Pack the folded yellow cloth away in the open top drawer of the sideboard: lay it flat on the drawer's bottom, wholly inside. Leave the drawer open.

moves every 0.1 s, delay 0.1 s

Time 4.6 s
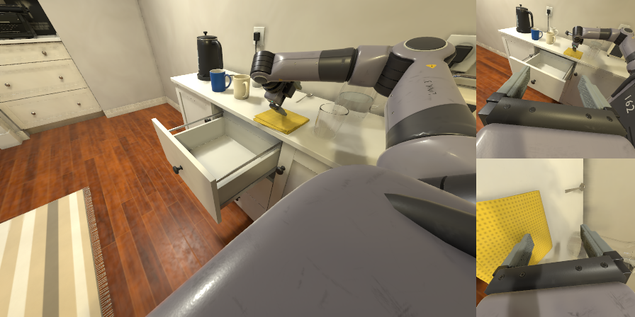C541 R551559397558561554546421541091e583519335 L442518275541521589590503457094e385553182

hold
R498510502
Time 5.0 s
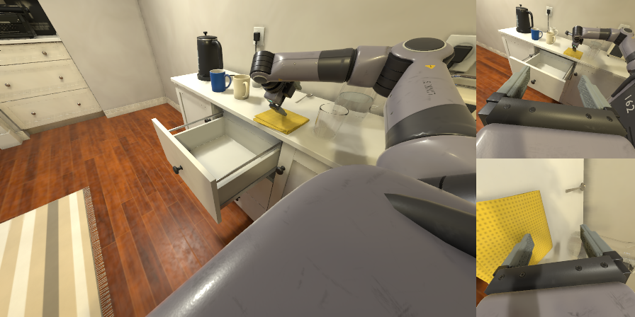C541 R550559397558561553546421541091e582519336 L442518275541521589590503457094e385552182

R485509501
R483509501
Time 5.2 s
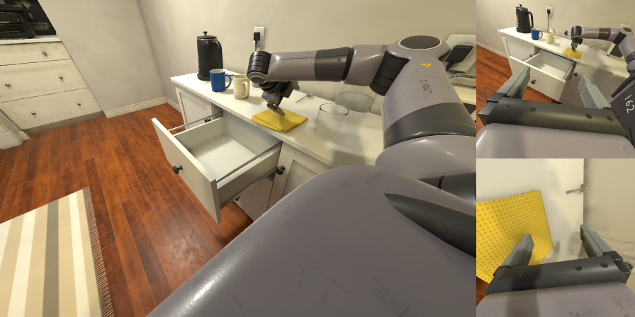C541 R547559397559561553545421541091e580518336 L442518275541521589590503457094e385552182

R482509500
R482509500
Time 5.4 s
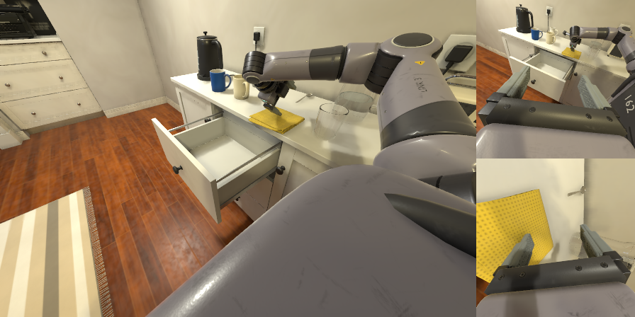C541 R544559397559561553545421540091e577517337 L442518275541521589590503457094e385552182

R482509500
R482509500
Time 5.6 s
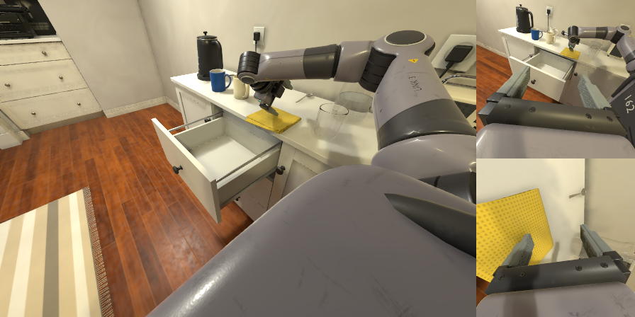C541 R541559397559561553545421540091e574516338 L442518275541521589590503457094e385552182

R483509500
R489509500
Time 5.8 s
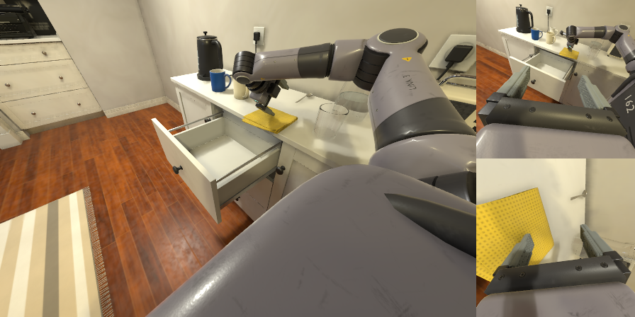C541 R537559397559561553545420540091e571516339 L442518275541521589590503457094e385552182

R494509500
hold
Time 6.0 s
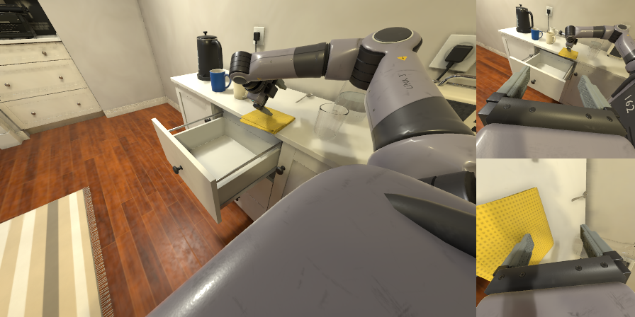C541 R537559397559561553545420540091e570516339 L442518275541521589590503457094e385552182

hold
R495501497
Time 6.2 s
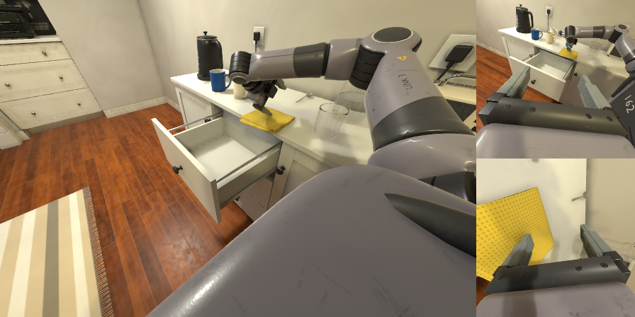C541 R537559397559561553545420540091e570516339 L442518275541521589590503457094e385552182

R491494493
R483490485499499501500
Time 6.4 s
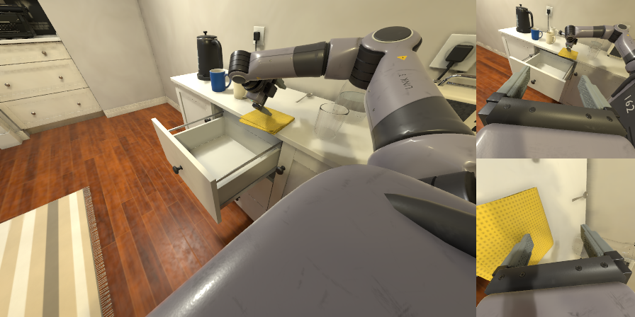C541 R536558395559561553545421542094e570515338 L442518275541521589590503457094e385552182

R475489478500498501500
R470494472500496500500
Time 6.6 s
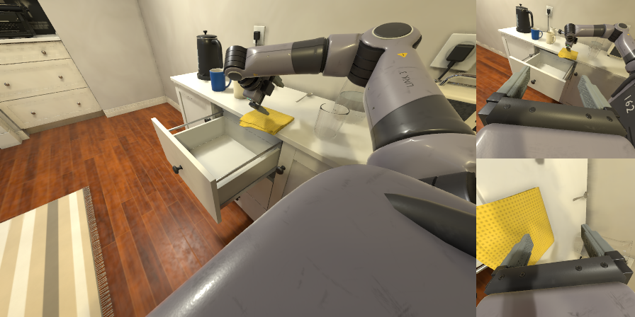C541 R531555391557562554545421542094e567513338 L442518275541521589590503457094e385552182

R467499470500496500500
R468505471500496500500e478493501
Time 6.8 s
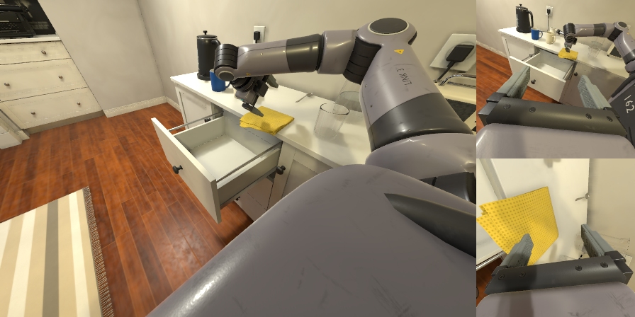C541 R522555383555562556544421544094e564512338 L442518275541521589590503457094e385552182

R470511474500496500500
R482522485
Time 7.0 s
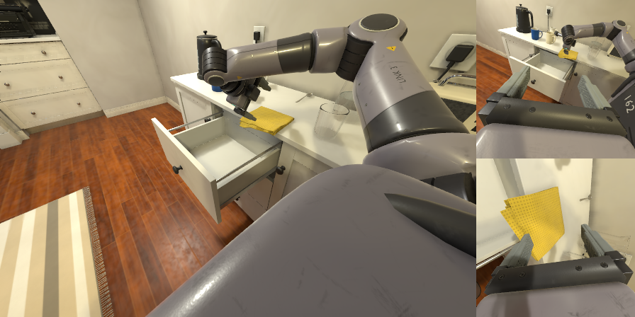C541 R518557379554561557542421545094e559511339 L442518275541521589590503457094e385552182

R495532496
R504535504
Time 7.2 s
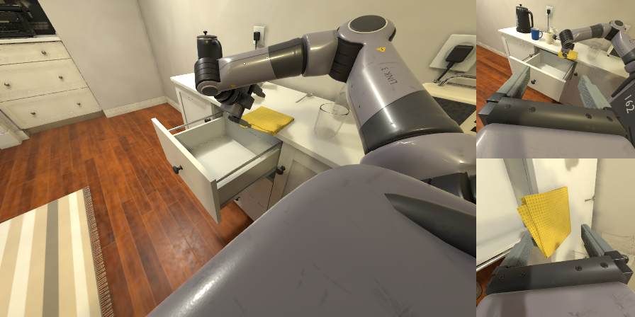C541 R516564377554562558542421545094e557514340 L442518275541521589590503457094e385552182

R507532507
R508526509
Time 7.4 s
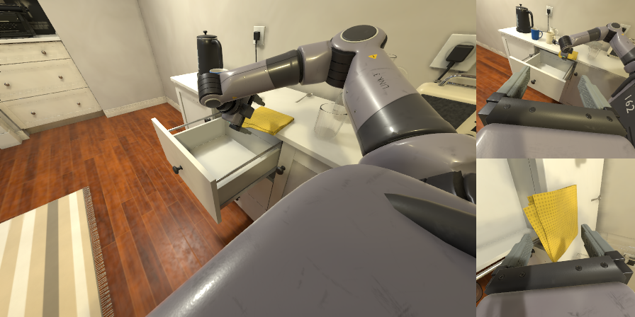C541 R518572379554562557542421545094e558517341 L442518275541521589590503457094e385552182

R510519511500500500461
R511504511
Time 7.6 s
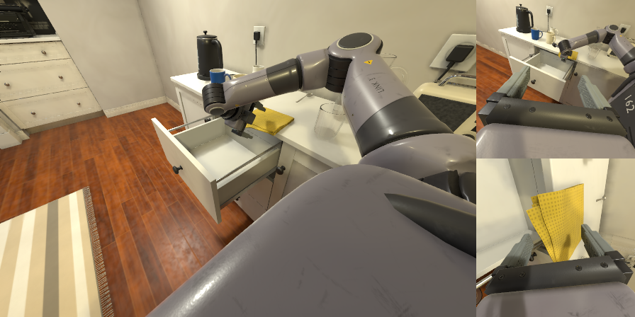C541 R520575381554562557542421545094e559519341 L442518275541521589590503457094e385552182

R511490511500500500460
R510481510500500500460
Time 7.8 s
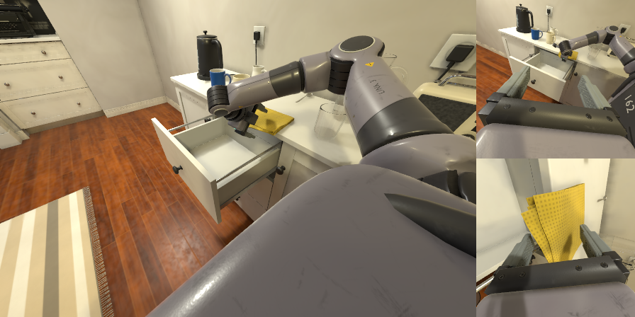C541 R522573383554562557542421545059e561518341 L442518275541521589590503457094e385552182

R510481510500500500460
R506488507500499500460
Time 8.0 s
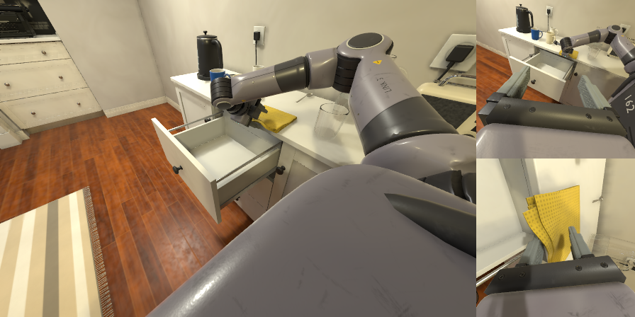C541 R524569385554562557542421545023e563517340 L442518275541521589590503457094e385552182

R503496503500500500477
hold
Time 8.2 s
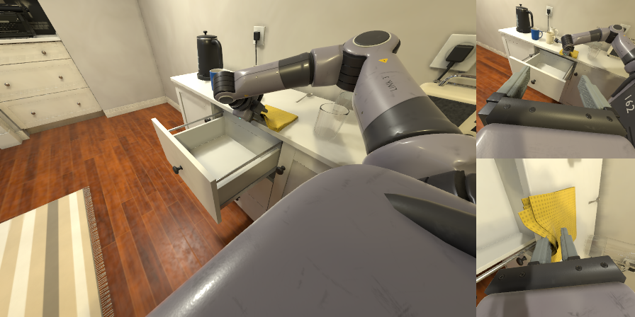C541 R525568386554562557542421545022e564517340 L442518275541521589590503457094e385552182

hold
R498489499500497500500
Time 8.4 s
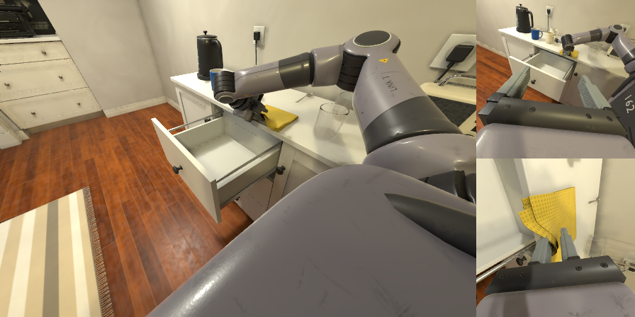C541 R525568386554562557542421545022e564517340 L442518275541521589590503457094e385552182

R497477497500493500500
R494470495500489500500
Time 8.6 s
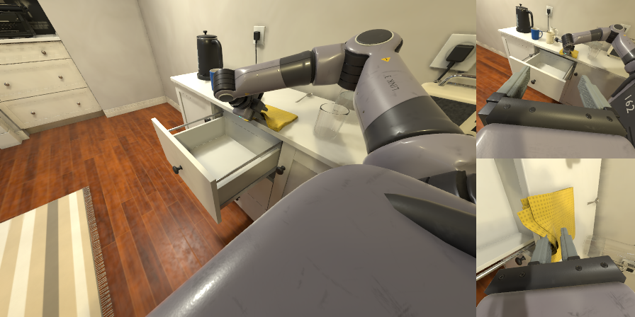C541 R524563386551562560540421547022e566515339 L442518275541521589590503457094e385552182

R492471493500485500500e515487492
R490474492499483500500
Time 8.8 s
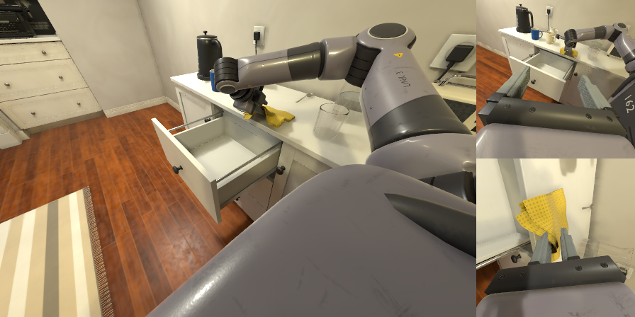C541 R522557384545562565535421551022e569513338 L442518275541521589590503457094e385552182

R488477491499482500500
R485481493499482500500
